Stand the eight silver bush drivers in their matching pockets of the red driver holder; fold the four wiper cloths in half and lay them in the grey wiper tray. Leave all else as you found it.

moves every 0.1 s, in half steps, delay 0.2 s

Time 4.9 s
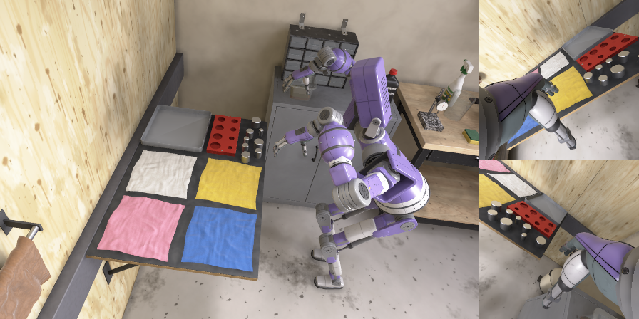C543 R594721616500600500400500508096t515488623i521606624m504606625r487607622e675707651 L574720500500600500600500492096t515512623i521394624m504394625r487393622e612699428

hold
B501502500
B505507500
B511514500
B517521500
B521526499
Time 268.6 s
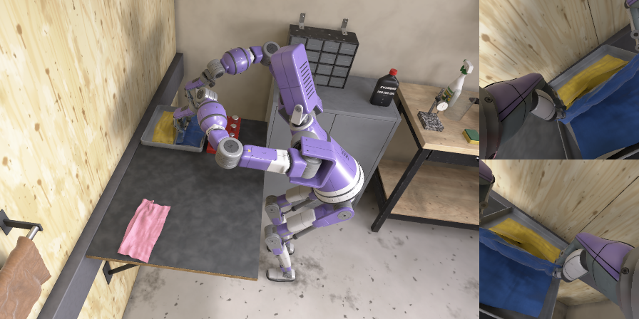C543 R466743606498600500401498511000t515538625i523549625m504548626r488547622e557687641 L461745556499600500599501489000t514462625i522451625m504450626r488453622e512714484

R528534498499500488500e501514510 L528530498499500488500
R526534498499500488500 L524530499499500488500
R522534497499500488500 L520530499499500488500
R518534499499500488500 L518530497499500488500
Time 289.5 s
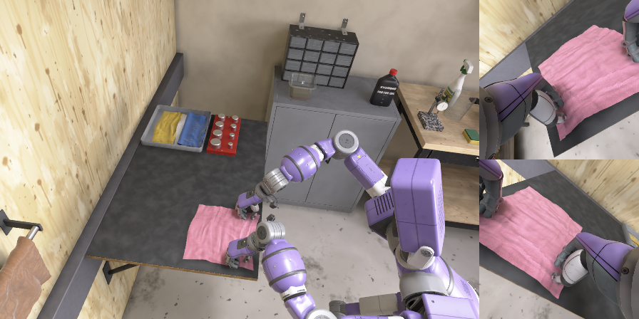C543 R535765451515599498402515511015t515532625i521561625m504562625r488563622e616695485 L528765404515599499598485488014t515468624i521439625m504439625r487437622e575727333

Ri501502500
hold
R504504500 L504504500
R508504498 L510504499i500498501
R512504497 L514506499
R516506497 L518506499
R518506497i500499500 L520508497498500498500i500502499
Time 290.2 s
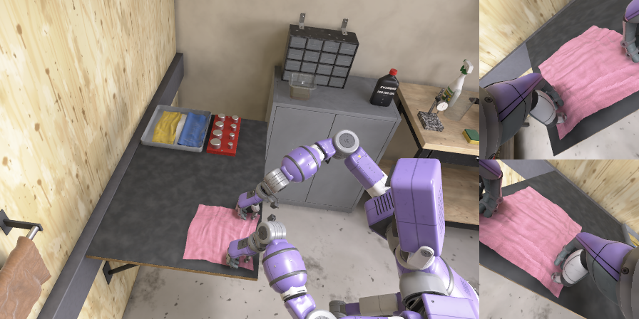C543 R536765451514599498402515512016t515532625i521564626m504562625r488563622e616694486 L529765404515599499598485489016t515468624i521435626m504438625r487437622e575727332

R520506497 L524510497i500505499e501500490
R522508497i499495499 L524510497i500508498e501498490
R524508497i499494499 L526510498i500509498
R524508499 L526508498i500509498
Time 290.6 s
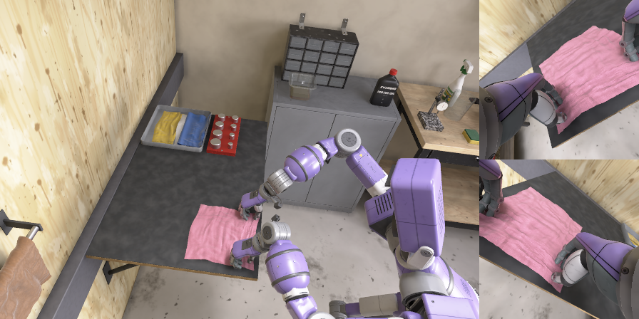C543 R539765450514599498402514512017t515532625i521566626m504562625r488563622e618694487 L532765403514599499598486489017t515468624i521433626m504438625r487437622e575726330

R524508499i500494499 L528506498i500508498
R524506499i500494499 L526506498
R524506497 L526504498
R524506497i500495499 L524504497i500498501
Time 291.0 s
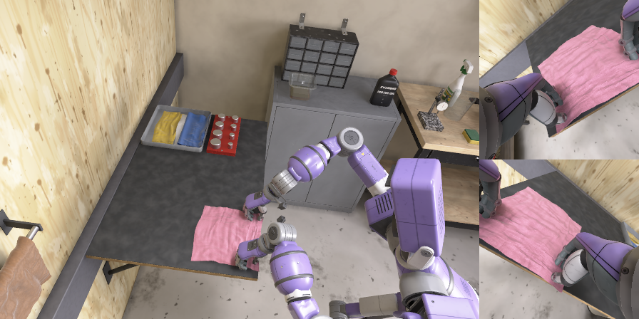C543 R543765450514599498402514511016t515532625i521563626m504562625r488563622e621693489 L537765403515599498598485489013t515468624i521442624m504437625r487437622e575727329

R522504497 L524504497i500496501
R522506499 L524504497i500496501
R520504499 L524504497
R520504499i500498499 L522504497i500499500m500502500
